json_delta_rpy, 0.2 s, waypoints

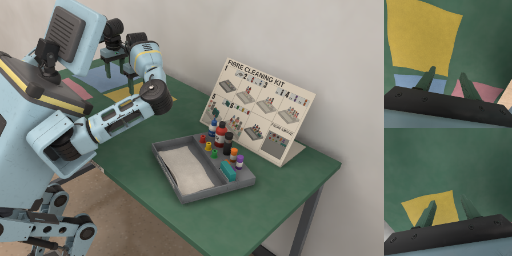R 485 -85 144, 1 0 -100, -100 0 -1, 58. L 483 96 144, 0 0 -100, -100 -3 0, 59. Base. Camera -298 -1286 920, 56 61 -56, 76 -65 6

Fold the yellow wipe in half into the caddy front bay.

{"right": {"position": {"x": 0.2, "y": -0.3, "z": -0.3}, "rotation": {"roll": 0.1, "pitch": 0.0, "yaw": 0.0}}, "left": {"position": {"x": 0.1, "y": -0.4, "z": 0.1}, "rotation": {"roll": 0.1, "pitch": 0.0, "yaw": 0.0}}, "base": {"forward": 0.7, "left": 14.5, "turn_left": 0.7}}
